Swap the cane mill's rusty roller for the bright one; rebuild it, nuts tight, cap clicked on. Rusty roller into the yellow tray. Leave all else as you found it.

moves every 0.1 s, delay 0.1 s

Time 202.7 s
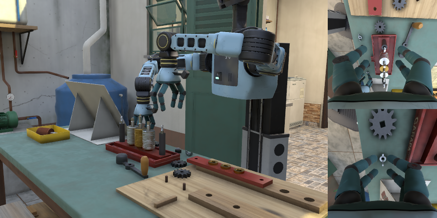C509 R480577588500600500428500431019t519482631i519518631m481518631r481482631e494500660 L509536513499600501426500432065t519540631i519460631m481460631r481540631e570488470

L551520458
L550525459499501499500
L549529460
L548532461
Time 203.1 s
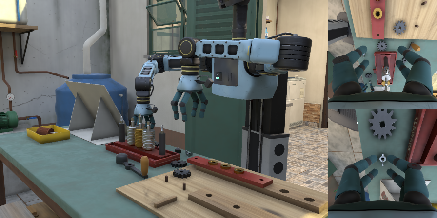C509 R480577588500600500428500431019t519482631i519518631m481518631r481482631e494500660 L527543497499600501426500433065t519540631i519460631m481460631r481540631e593492463

L546535463499501499500
L544538464
L540540468
L535541472
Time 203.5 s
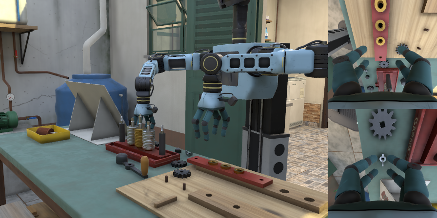C509 R480577588500600500428500431019t519482631i519518631m481518631r481482631e494500660 L543556484499600500425500434065t519540631i519460631m481460631r481540631e614497463

L527538479
L519533486
L510523493
L505512498
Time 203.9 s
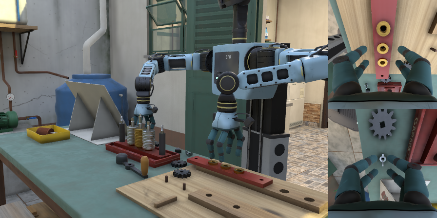C509 R480577588500600500428500431019t519482631i519518631m481518631r481482631e494500660 L552571476500600500425500434065t519540631i519460631m481460631r481540631e626498467

hold
hold
hold
hold
hold
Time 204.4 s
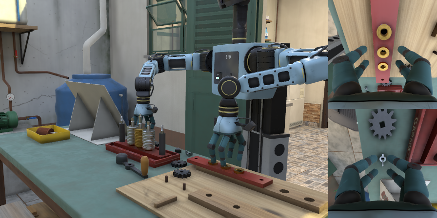C509 R480577588500600500428500431019t519482631i519518631m481518631r481482631e494500660 L552572476500600500425500434065t519540631i519460631m481460631r481540631e626498467

L499500501
hold
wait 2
L500504501500501500500
L500510500
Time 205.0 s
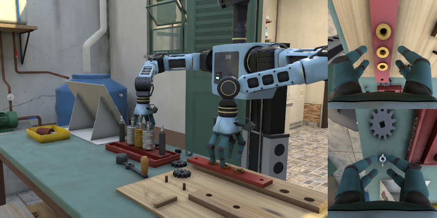C509 R480577588500600500428500431019t519482631i519518631m481518631r481482631e494500660 L552572476500600500425500434065t519540631i519460631m481460631r481540631e626498467

L500514500
L500515501
L501515501
L501515501
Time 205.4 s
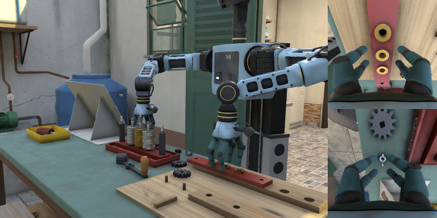C509 R480577588500600500428500431019t519482631i519518631m481518631r481482631e494500660 L551576476500600500425500434065t519540631i519460631m481460631r481540631e624499466

L501510501
hold
hold
hold
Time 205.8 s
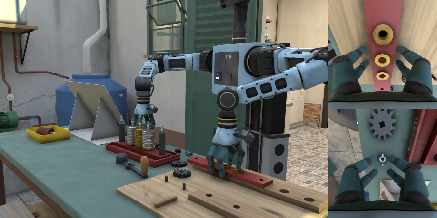C509 R480577588500600500428500431019t519482631i519518631m481518631r481482631e494500660 L552580476500600500425500434065t519540631i519460631m481460631r481540631e623499466

L501500501t500494500i500506500m500506500r500494500
Lt500488500i500512500m500512500r500488500
Lt500488500i500512500m500512500r500488500
L500500501t500491499i500515498m500515498r500485498
Lt500478493i500533488m500533488r500466488
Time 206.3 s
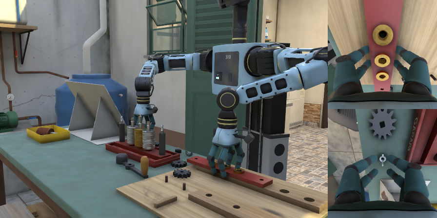C509 R480577588500600500428500431019t519482631i519518631m481518631r481482631e494500660 L551580476500600500425500434048t519532631i519468631m481468631r481532631e623499466

Lt500465485i500550473m500550473r500450473
Lt500463483i500552469m500552469r500448469
Lt500464484
hold
L501496501
L500484502
L498468503
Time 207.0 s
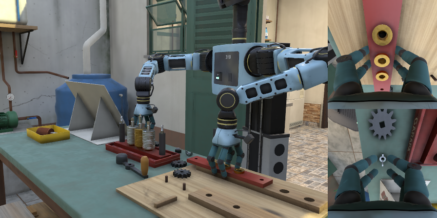C509 R480577588500600500428500431019t519482631i519518631m481518631r481482631e494500660 L551581476500600500425500434045t519530630i519469631m481469631r481530631e623499466

L493449508
R501499503499500500500 L487439515
L478432523
R501500502 L470437529
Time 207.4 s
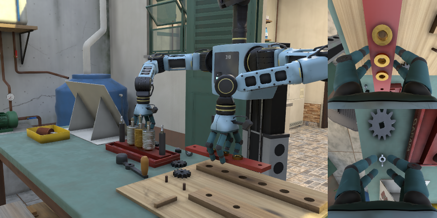C509 R480577588500600500428500431019t519482631i519518631m481518631r481482631e494500660 L549568477500600500425500434045t519530630i519469631m481469631r481530631e624498466

L463448535500499500500e451493489
Re498499498 L459459539e442489491
L456467542e437487495
L455472543e434486501
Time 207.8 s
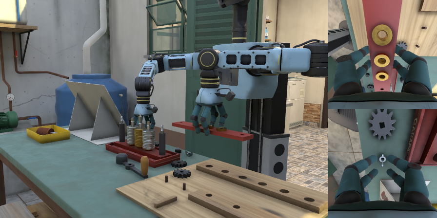C509 R480577588500600500428500431019t519482631i519518631m481518631r481482631e494499660 L537550488500600500425500433045t519530630i519469631m481469631r481530631e609496463

L454478545500499500500e432487507
L453483546e433487513
L452487547e435490518
L451489547e437491524
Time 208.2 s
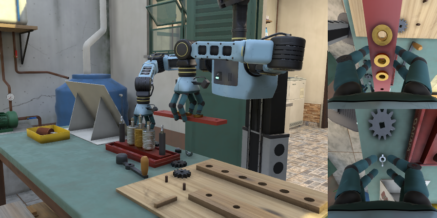C509 R480577588500600500428500431019t519482631i519518631m481518631r481482631e494499660 L521543503501600500426501433045t519530630i519469631m481469631r481530631e586492464

L451491547e440493529
L452494547500499501500e443495534
L452496546e447497538
L453497545e450500542
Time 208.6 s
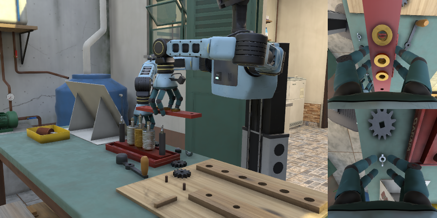C509 R480577588500600500428500431019t519482631i519518631m481518631r481482631e494499660 L503541519502600500426501432045t519530630i519469631m481469631r481530631e564489474

L456498542e458499542
L462499537e465501540
L470500529500499502500e474501534
L478499521e481502527
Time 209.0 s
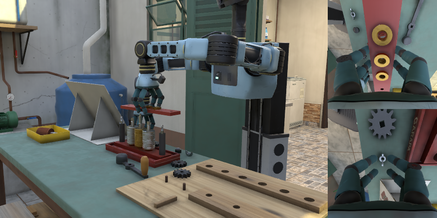C509 R480578588500600500428500431019t519482631i519518631m481518631r481482631e494499660 L487542534502600500427501432045t519530630i519469631m481469631r481530631e548489489

L488498512e490501516
Le495500508
hold
hold
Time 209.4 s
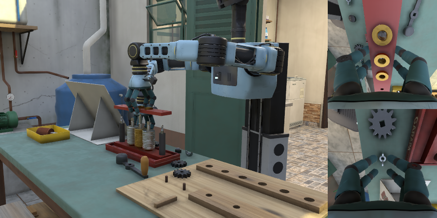C509 R480578588500600500428500431019t519482631i519518631m481518631r481482631e494499660 L480543540501600500427500431045t519530630i519469631m481469631r481530631e543490496

hold
hold
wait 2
L503495499
hold
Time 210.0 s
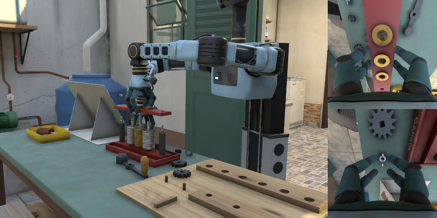C509 R480578588500600500428500431019t519482631i519518631m481518631r481482631e494499660 L480543540500600500427500431045t519530630i519469631m481469631r481530631e543490496

hold
hold
hold
L502499499
L502503499500501500500
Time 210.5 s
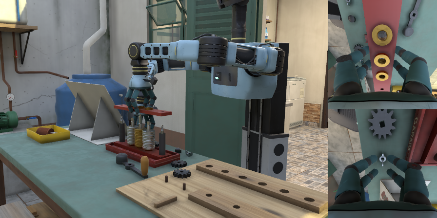C509 R480578588500600500428500431019t519482631i519518631m481518631r481482631e494499660 L480543540500600500427500431045t519530630i519469631m481469631r481530631e543490495

L502508499
L502510499
L502511500
L502511500
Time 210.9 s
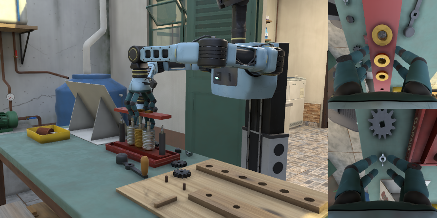C509 R480578588500600500428500431019t519482631i519518631m481518631r481482631e494499660 L480547539501600500427500432045t519530630i519469631m481469631r481530631e543491495

L502511500
L502512500
L502512500t499466485i500552468m500552468
L502512500
